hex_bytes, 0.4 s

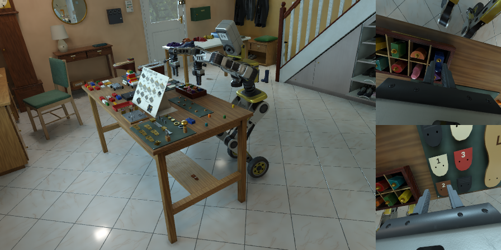R -167 688 2385, 1 100 0, -55 0 84, 42. L 32 707 2137, 0 100 0, 55 0 -84, 17. Base. Camera 1609, -4 45 89, 100 8 0

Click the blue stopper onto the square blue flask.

8008008008008008009E880C8038F7800800800FFF800800800
